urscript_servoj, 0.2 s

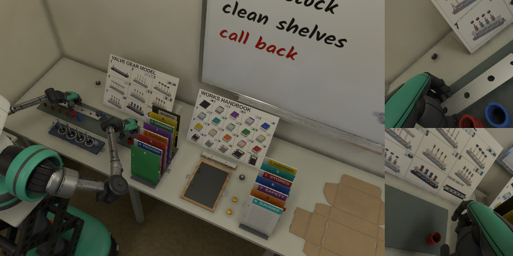R joints 36 41 -47 100 19 -73 59, 539 -202 99, 1 1 -100, 97 -23 1, 31, tips 16 15 108, 16 79 108, 7 43 74, -10 40 66, -21 39 59. L joints 37 29 -45 75 21 -53 37, 593 199 21, 1 0 -100, -100 -2 -1, 32, tips 15 -21 125, 21 -68 126, 4 -68 125, -13 -68 122, -28 -64 109. Torso joints 298. Base. Camera -273 -937 1576, 54 25 -80, 46 -89 3
servoj([0.6268, 0.7100, -0.8201, 1.7523, 0.3283, -1.2715, 1.0301]) # right
rq_move(172) # right
set_thumb([0.016, 0.015, 0.108]) # right
set_index([0.016, 0.079, 0.108]) # right
set_middle([0.007, 0.043, 0.074]) # right
set_ring([-0.010, 0.040, 0.066]) # right
set_little([-0.021, 0.039, 0.059]) # right
servoj([0.6433, 0.5140, -0.7785, 1.3146, 0.3672, -0.9241, 0.6509]) # left
rq_move(170) # left
set_thumb([0.015, -0.021, 0.125]) # left
set_index([0.021, -0.068, 0.126]) # left
set_middle([0.004, -0.068, 0.125]) # left
set_ring([-0.013, -0.068, 0.122]) # left
set_little([-0.028, -0.064, 0.109]) # left
set_torso([0.298])
set_base([0.000, 0.000, 0.0000])

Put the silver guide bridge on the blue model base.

servoj([0.6276, 0.7090, -0.8205, 1.7509, 0.3278, -1.2719, 1.0301]) # right
set_thumb([0.015, 0.015, 0.108]) # right
set_index([0.015, 0.079, 0.108]) # right
set_ring([-0.010, 0.041, 0.066]) # right
servoj([0.6446, 0.5150, -0.7772, 1.3186, 0.3680, -0.9312, 0.6521]) # left
rq_move(208) # left
set_thumb([0.017, -0.051, 0.115]) # left
set_index([0.020, -0.052, 0.121]) # left
set_middle([0.004, -0.060, 0.123]) # left
set_ring([-0.013, -0.063, 0.120]) # left
set_base([0.000, 0.000, -0.0001])
